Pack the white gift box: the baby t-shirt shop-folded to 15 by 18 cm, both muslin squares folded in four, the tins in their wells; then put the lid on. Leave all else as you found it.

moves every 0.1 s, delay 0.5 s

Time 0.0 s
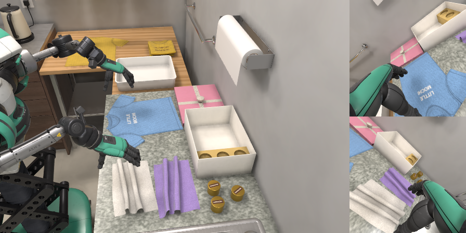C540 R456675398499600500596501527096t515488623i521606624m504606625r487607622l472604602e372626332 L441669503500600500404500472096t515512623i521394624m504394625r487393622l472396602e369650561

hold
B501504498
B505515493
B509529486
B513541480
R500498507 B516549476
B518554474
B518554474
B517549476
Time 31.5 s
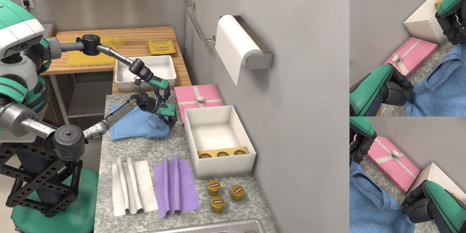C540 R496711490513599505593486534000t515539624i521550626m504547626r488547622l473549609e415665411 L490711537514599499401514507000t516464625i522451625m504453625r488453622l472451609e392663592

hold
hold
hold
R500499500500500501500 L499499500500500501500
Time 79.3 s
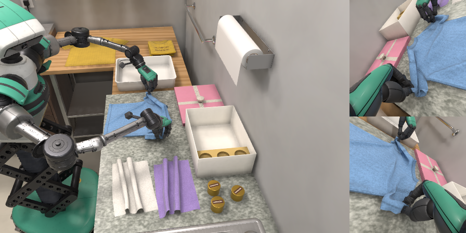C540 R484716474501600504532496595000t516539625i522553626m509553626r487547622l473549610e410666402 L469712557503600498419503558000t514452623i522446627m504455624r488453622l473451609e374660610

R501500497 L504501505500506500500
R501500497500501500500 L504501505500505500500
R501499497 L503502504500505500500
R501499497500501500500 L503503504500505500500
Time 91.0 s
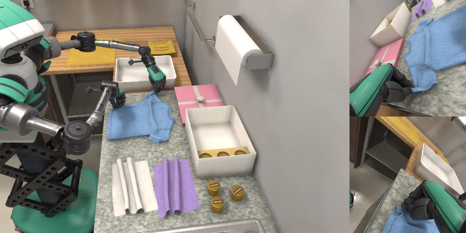C540 R426719529500600501495499600000t513551620i522547624m503548626r488547622l473549609e418670422 L478715562502600497436503577000t514452623i522446627m504455624r488453622l473451609e383663602

R500493495503500501500 L502485487
R499493495503500501500 L502485486501501501500e507490494
R499494494503500500500 L502486485501501501500
R499494494503500500500 L503487485501501501500
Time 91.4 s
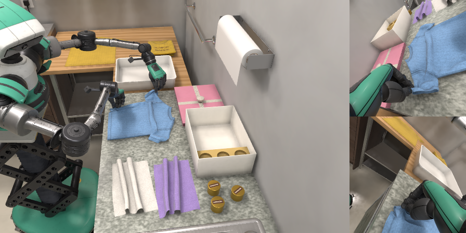C540 R426716528500600503495497600000t514552620i522547624m503548626r488547622l473549609e417669419 L479709557502600498436503577000t514452623i522446627m504455624r488453622l473451609e384661601

R500493494504500500500 L503488484
R500493494504500500500t501490504i499503501m501503500r500504500l500504500 L503488483501502501500
R500493493504500500500 L503488482502502501500
R500494492504499501500r500503500 L503488482502501501500
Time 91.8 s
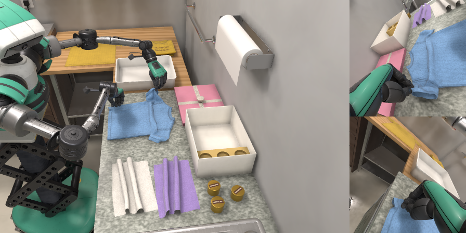C540 R426714526499600507495493600000t514552620i522547625m503548626r488547622l473549609e416669416 L479703552500600499438501578000t514452623i522446627m504455624r488453622l473451609e387658599

R500494492505499501500t502507497i499493497m500497498 L503489481502502501500
R500494493505499500500t502508496i500492497 L503490480502502501500
R501495493504500500500t501503497i500495498m500498498 L503491480502502501500
R500496494505500501500t500497499i500499500m500499499 L503493480
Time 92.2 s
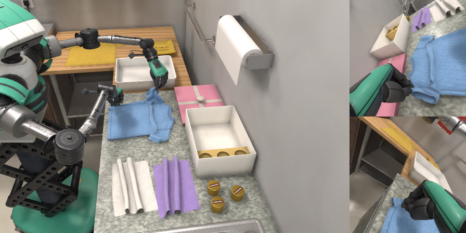C540 R425711523500599514495486599000t514550621i522549625m504549626r488549621l473551609e414669411 L481697545499600501440498580000t514452623i522446627m504455624r488453622l473451609e391655595

R500498494505499501500t499494501i500502501m500501500 L503497481502501501500e509493485
R500500494505499500500t499495501 L503499481502502501500e509493484
R500501494505499500500m500501501 L503501480502502501500
R500502494504500500500t499495501i501501501 L502505479502502501500
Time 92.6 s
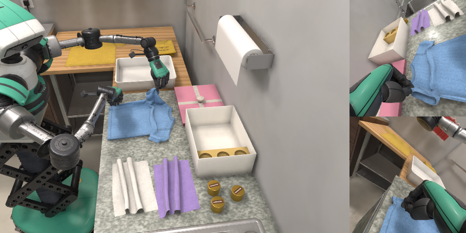C540 R426708520499598521494479598000t513550621i523549625m503550626r488551621l472553609e411670406 L482692536497600504441495581000t514452623i522446627m504455624r488453622l473451609e395653589

R501503495504500500500 L502507479502502501500
R500503495505499501500 L503509480
R500504495505499501500t498496501i501503501 L503511481502501501500
R500504495505500500500 L502512482502502501500
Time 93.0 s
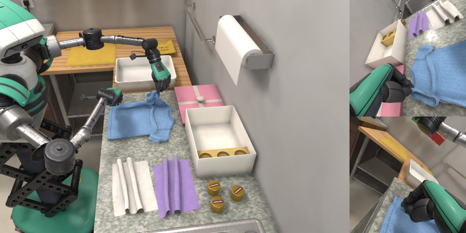C540 R426707518498596527493473596000t513548620i523550626m503550625r488551621l472553609e408672401 L484691529496600506443492582000t514452623i522446627m504455624r488453622l473451609e399650582

R501504496505500500500m499502501 L502511483502502501500
R500504497505499501500 L502511485
R500504497504499501500 L502512486501502500500
R500505497504500500500i500499500m500501500 L502513488501502501500
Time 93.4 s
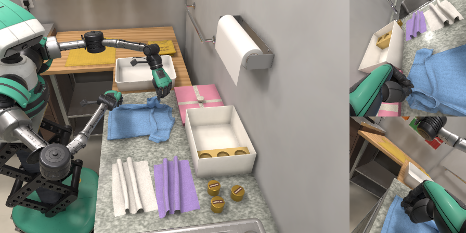C540 R426709516497594535493465593000t514547620i524550625m503549625r488551621l472553609e405674398 L485695519494599509445489583000t514452623i522446627m504455624r488453622l473451609e402651575

R501505497504500500500i499499500 L501513490501501501500
R501505498504499500500t499505498i498494498m501498499 L501513491501501500500
R500504499503499500500t500512495i497491497m501496498 L501513492501501500500
R499504499502499501500t499503499i498496499m500498499 L500512493501501500500
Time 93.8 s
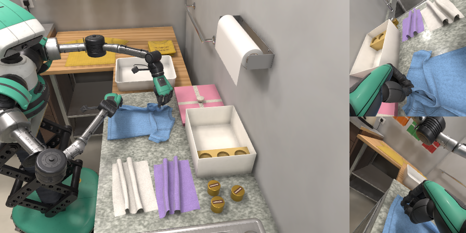C540 R426710514496591542492458591000t513546620i525552626m502550626r488551621l472553609e402677395 L486700512492599512448486584000t514452623i522446627m504455624r488453622l473451609e405652567

R500504499502500501500t499497501i499500500m500499500 L500510495501501500500
R500503499502500500500e499501499 L501508496
L501505497
R500501500501500500500 L500503499
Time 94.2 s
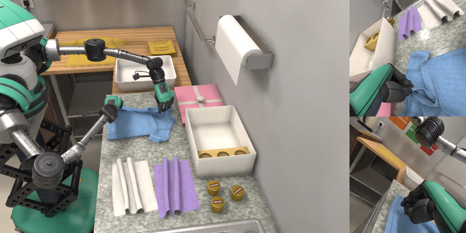C540 R426712514496589546492454588000t513545620i524551626m503551626r488551621l472553609e399680394 L486705508492599514449484585000t514452623i522446627m504455624r488453622l473451609e406655561

L500501500
Rt499499500
hold
hold
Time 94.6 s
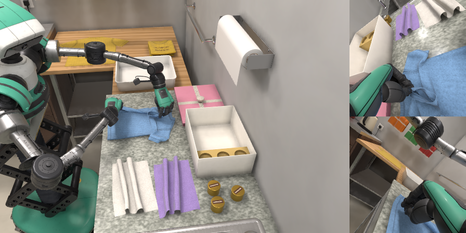C540 R426714513495587549491451586000t512545621i523550626m503551626r488551621l472553609e398681394 L487710505491598515451483585000t514452623i522446627m504455624r488453622l473451609e406657557

R500498501499500500500m500500499r500501500
R499495502497500499500t499490502i500507502m500508501r499509501l498508502
R499492505495499499500t499476502i502520502m499517501r499519501l498518502
R499490507493499500500t499469502i501526502m500524501r500522500l500526500
R500489508492500499500t500476501i500524499m501523499r501521499l501520499
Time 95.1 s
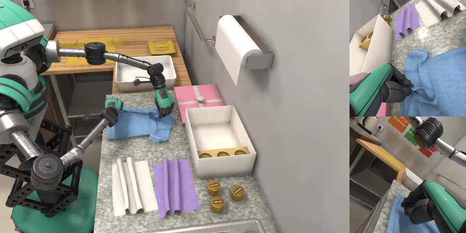C540 R426714513495586550492450586000t512544621i523550626m503551626r488551621l472553609e398681393 L487711505492599515450483585000t514452623i522446627m504455624r488453622l473451609e407657557

R500489509491501499500t501487500i498515498l502512499
R500490510490500499500t502496500r500507500l501505499
R499493511490500499500
R499495512491500499500t502500501i499500500
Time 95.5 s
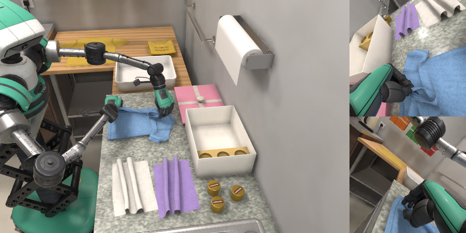C540 R426712515495589545490455589017t511530623i523561628m502562627r487564622l470565611e400679395 L487711505492599515450483585000t514452623i522446627m504455624r488453622l473451609e407657557

R499497512491500499500l500501500
R500499512490500499500t501501501
R499500512490500499500t501501500e513487521
R499500513491500498500t501501500
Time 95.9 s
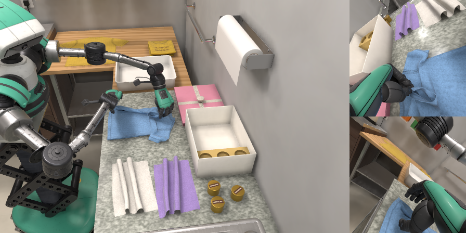C540 R426708518496595532490468594054t512512623i522581626m503581626r488580622l472582610e406674400 L487711505492599515450483585000t514452623i522446627m504455624r488453622l473451609e407657557

R499500513491500498500i500500499m501499499
R499501512492500499500
R500501511493500499500
R500501509495500499500
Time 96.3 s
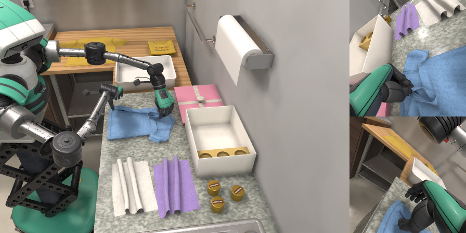C540 R426708523498598518490482598053t514512624i521580626m503581626r487581622l472583609e413670408 L487711505492599515450483585000t514452623i522446627m504455624r488453622l473451609e407657557

R499501506496500500500
hold
hold
hold
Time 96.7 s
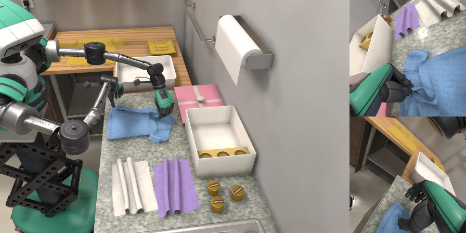C540 R426708528499600505490495599052t514513624i521580625m504580625r487581622l472583609e417665418 L487711505491599515450483585000t514452623i522446627m504455624r488453622l473451609e406657556

R501504500
R501509501499500500500
R502512501
R502514501499500499500
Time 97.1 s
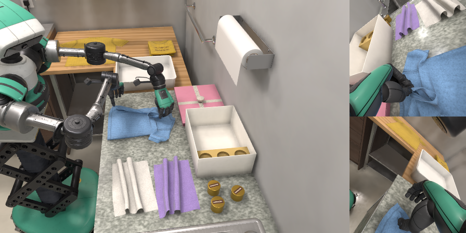C540 R426708530499600500490500599052t514513624i521580625m504580625r487581622l472583609e419664423 L487711505492599515450483585000t514452623i522446627m504455624r488453622l473451609e406657556

R502515501499500499500
R502515501499500500500
R501513500499500500500
R501510500499500500500
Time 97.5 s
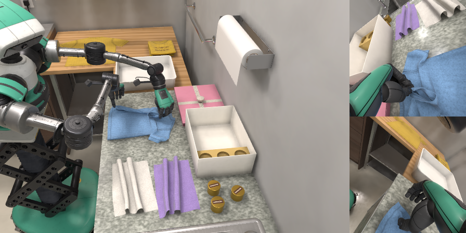C540 R426711530499600499490501599052t514513624i521580625m504580625r487581622l472583609e419665423 L487711505492599515450483585000t514452623i522446627m504455624r488453622l473451609e406657556

R501505500
hold
hold
Rt501503500i500497500m500498500r500497500l500498500
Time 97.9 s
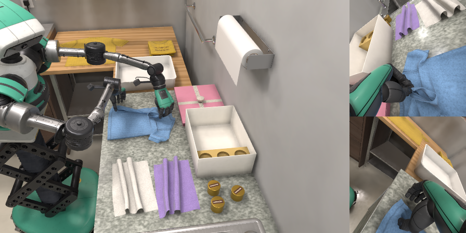C540 R427718530500600497490503599052t514513624i521580625m504580625r487581622l472583609e419667425 L487711505492599515450483585000t514452623i522446627m504455624r488453622l473451609e406657556

R500500499t501505500i500495500m500496500r500495500l500496500
Rm500496500r500495500l500496500
R500500499t500504500i500495500m500496500r500495500l500496500
R500500498t500504500i500496500m500496500r500495500l500496500
Ri500496500m500496500r500494500l500496500
R499500499t500504500i500496500m500496500r500494500l500495500
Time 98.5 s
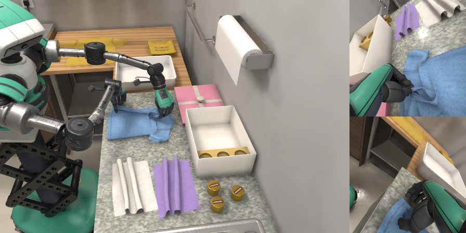C540 R428720530500600497490503599051t514513624i521580625m504580625r487580622l472583609e419668425 L487711505492599515450483585000t514452623i522446627m504455624r488453622l473451609e406657556

R499500499501500500500i500496500m500496500r500494500l500495500
R500500498t500504500i500496500m500496500r500494500l500495500
Ri500496500m500496500r500494500l500495500
R500500499t500504500i500496500m500496500r500494500l500495500
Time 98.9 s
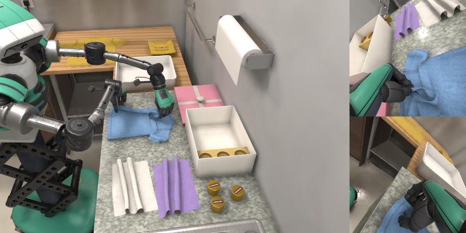C540 R428720529500600497490503599041t515518624i521574625m504574625r487574622l472577609e418668425 L487711505492599515450483585000t514452623i522446627m504455624r488453622l473451609e406657556

R500500499t500504500i500496500m500496500r500494500l500495500
R500500498t500504500i500496500m500496500r500494500l501494500e501497498
Rt500504500i500496500m500496500r500494500l501494500
R500500499t500504500i500496500m500496500r500494500l500494500
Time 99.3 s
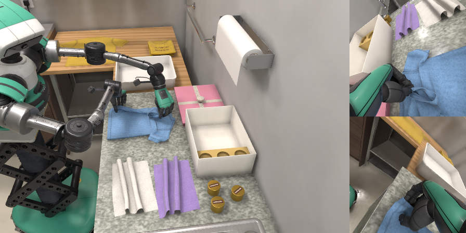C540 R428720529500600498490502599033t515522624i521569625m504569625r487566622l472571609e418668424 L487711505492599515450483585000t514452623i522446627m504455624r488453622l473451609e406657556

R500499499501500500500t500505500i500496500m500496500r500494500l500495500
R500500499t500505500i500496500m500496500r500494500l500494500
R500500499t500505500i500496500m500496500r500494499l500494500
Rt500505500i500496500m500496500l500494500
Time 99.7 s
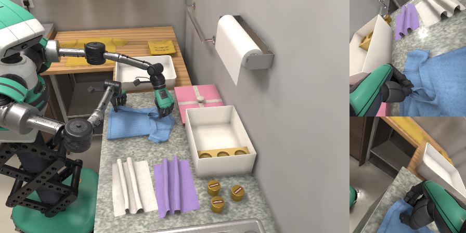C540 R428719528500600498490502599024t515525624i521564625m504564625r487559622l472565609e418668423 L487711505492599515450483585000t514452623i522446627m504455624r488453622l473451609e406657557

Rt500505500i500495500m500496500l500494500
Rt500506500i500495500m500496500r500499500l500495500
Rt500506500i500495500m500496500
Rt500507500i500494500m500495500
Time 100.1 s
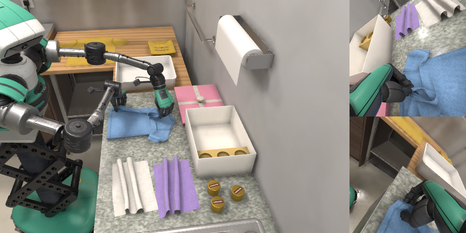C540 R428719528500600498490502599015t515530624i521560625m504559625r487551622l472558609e418668422 L487711505492599515450483585000t514452623i522446627m504455624r488453622l473451609e407657557

Rt500508499i500494499m500495500
Rt500504499i500493498m500494499
Rt501513496i499493498m500496498
Rt503531487i498484493m500492495
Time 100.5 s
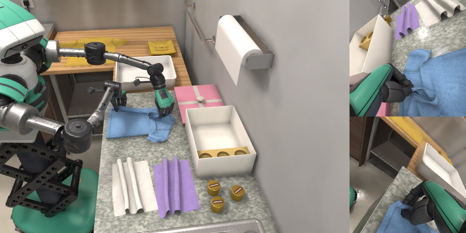C540 R428719528500600498490502599006t515534625i521555625m504555625r487547621l472551610e418668422 L487711505492599515450483585000t514452623i522446627m504455624r488453622l473451609e407657557

Rt506546476i497477489m501488493
Rt507550471i495474486m501486492
Ri493476487
Ri496473486
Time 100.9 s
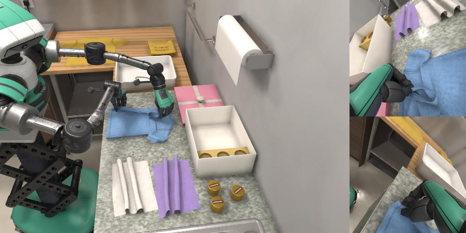C540 R428719528500600498490502599002t515534626i522552626m504552627r487547621l472549610e418668422 L487711505492599515450483585000t514452623i522446627m504455624r488453622l473451609e407657557

hold
hold
R500499499 L500500500
R500498498501500500500
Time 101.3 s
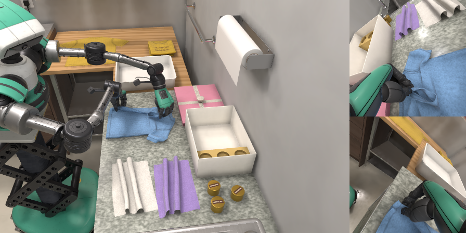C540 R428719528500600498490502599000t515537625i522552626m507553626r487547621l472549610e418668422 L487711505492599515450483585000t514452623i522446627m504455624r488453622l473451609e407657557

R500495497503500500500 L500501500
R500492496504500500500
R500490494505500500500 L499501499
R500489494505500501500
R500490493505500501500 L500501500
R500492493506500501500 L500501500
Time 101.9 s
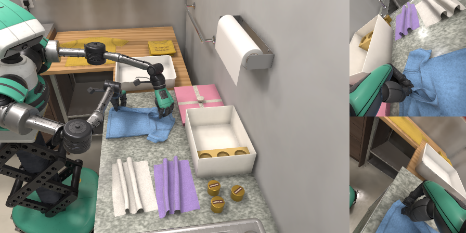C540 R428719527500600499490501599000t515537625i521552626m508553626r487547621l472549610e418668421 L487711505492599515450483585000t514452623i522446627m504455624r488453622l473451609e407657557

R500494492507500501500
R500494491507500500500 L500500499
R501495491506500500500 L500501499
R500496492506500501500
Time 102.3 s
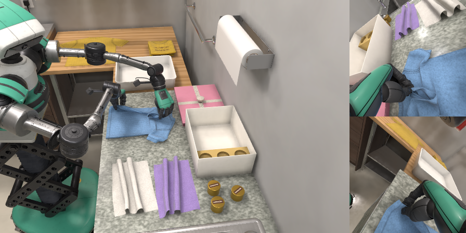C540 R428714525499600507490493599000t515537625i521552626m508553626r487547621l472549610e417668417 L487712505492599515450483585000t514452623i522446627m504455624r488453622l473451609e406658557

R501497492506500501500
R501497492506500501500 L500500500
R500499492506500501500t507548471
R500500492507500501500 L499501499
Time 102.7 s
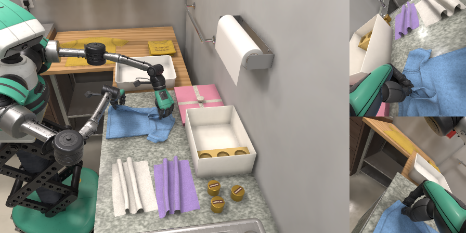C540 R428712522499599516490484598000t515537625i521552626m508553627r487547621l472549610e413670410 L487712505492599515450483585000t514452623i522446627m504455624r488453622l473451609e407658556

R500502492507500501500
R500502493506500501500 L500501500
R500503493506499501500
R500504493506499501500 L500501499
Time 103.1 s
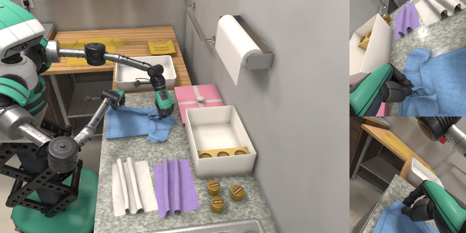C540 R428710519498597526490474596000t515537625i521552626m508554627r487547621l472549610e410672404 L487712505492599515450483585000t514452623i522446627m504455624r488453622l473451609e407658556

R500505493506500500500
R500506494506501500500 L500501499
R501506495505500501500e493504494 L500501499
R501507496504500501500 L500501499
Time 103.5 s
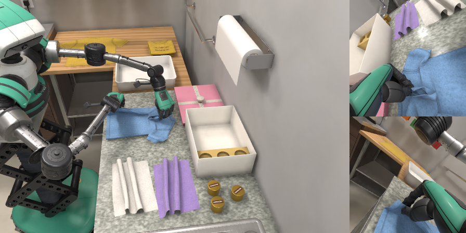C540 R428711516496594534491466593000t515538625i521552626m508554627r487547622l472549610e406675399 L487713505492599515450483585000t514452623i522446627m504455624r488453622l473451609e407658556

R500506497 L500501499
R500505498502500500500
hold
hold
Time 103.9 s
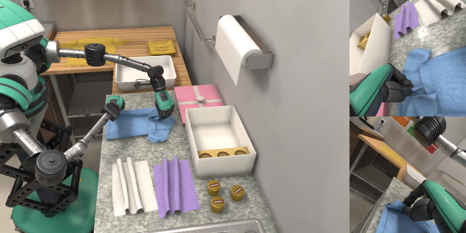C540 R428713513496590544491456589000t515538625i521552626m508554627r487547622l472549610e401678395 L487714504491599515451483585000t514452623i522446627m504455624r488453622l473451609e407658555

hold
hold
hold
hold
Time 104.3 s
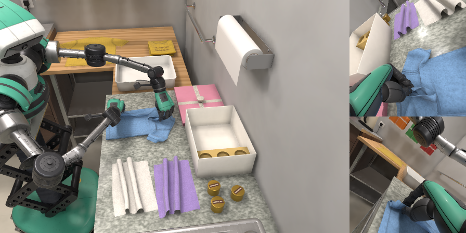C540 R429715512495588547491453588000t515538625i521552626m508554627r487547622l472549610e399680394 L487714504491599515450483585000t514452623i522446627m504455624r488453622l473451609e407659555

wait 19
R499500502499500500500 L500501501
R499500503 L499501502
R499500504499500500500 L499501503
R499500504498500500500 L499501503
R499500504 L499501503500501501500
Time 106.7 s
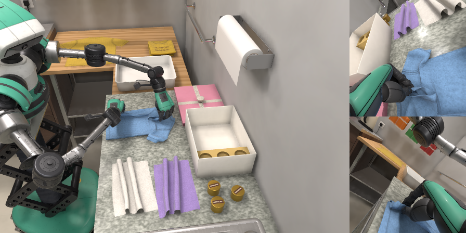C540 R429715512495588547491453588000t515538625i521552626m508554627r487547622l472549610e399680394 L487714504492599515450483585000t514452623i522446627m504455624r488453622l473451609e407659555

R499500503499500500500 L500501502
R500500502499500499500
hold
hold
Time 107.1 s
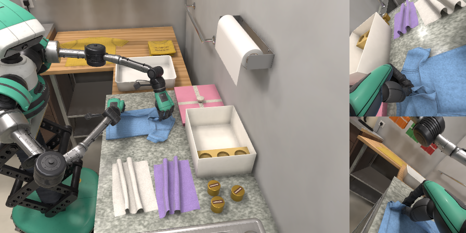C540 R428716514495589545491454588000t515538625i521552626m508554627r487547622l472549610e400680395 L487715505492599515450483585000t514452623i522446627m504455624r488453622l473451609e406659556

hold
R500500499498500500500t506544475i498476488m497486492r500502500l500502500 Lt507467479i497525488m501508495r500498500l499499500
R500500498496500500500t503523489i499491496m497496496r500509501l499509501 L500500499500500499500t504488492i498510495m500494500r500492500l499495500
R500499498496500500500t501497498i500509499m498511499r500516501l499520501 L500500498t501513501i499492499m499483501r499482500l499483501
